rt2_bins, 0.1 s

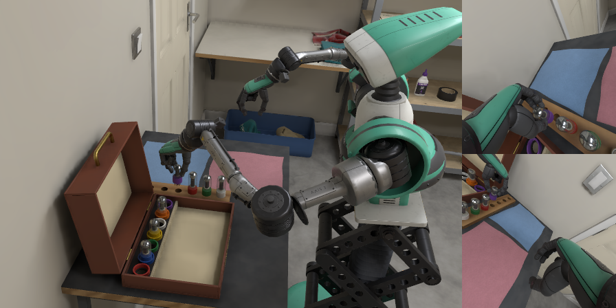R 427 -252 180, -1 0 -100, 99 14 -1, 36, tips 15 21 124, 24 72 125, 6 72 125, -10 40 66, -22 39 60. L 606 52 100, 0 0 -100, -86 51 0, 20, tips 15 -29 124, 24 -64 125, 6 -64 125, -10 -40 61, -21 -40 55. Base. Camera 273 1226 931, 12 -84 -53, -98 -19 6

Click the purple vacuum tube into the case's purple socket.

0 128 128 128 128 128 128 158 128 128 128 128 128 128 128 128 128 128 128 128 128 128 128 129 135 130 129 127 142 241 128 128 128 128 128 128 128 128 128 128 128 127 128 128 127 128 128 128
